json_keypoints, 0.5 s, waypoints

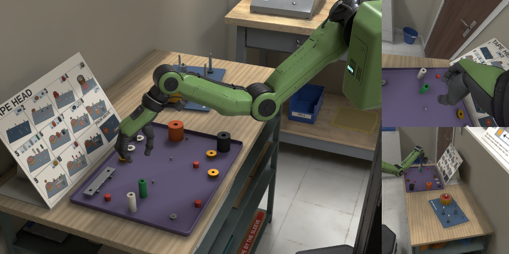R 696 -54 120, -1 0 -100, 97 26 -1, 37, tips 15 21 124, 24 73 126, 7 73 125, -10 40 66. Base. Camera 741 1077 918, -14 -83 -54, -98 18 -2
{"arm": {"points": [696.9, -53.7, 240.0, 668.2, -61.0, 120.3, 723.3, -46.2, 119.8], "thumb": [15.0, 20.7, 124.5], "index": [23.7, 72.9, 125.7], "middle": [6.6, 72.7, 125.5], "ring": [-9.8, 40.3, 65.9]}, "base": [0.0, 0.0, 0.000]}

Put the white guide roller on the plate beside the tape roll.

{"arm": {"points": [726.8, 35.8, 219.1, 700.1, 24.5, 99.2, 752.5, 48.0, 99.1], "thumb": [15.0, 20.8, 124.5], "index": [23.7, 73.0, 125.7], "middle": [6.6, 73.3, 125.4], "ring": [-9.8, 40.5, 65.6]}}
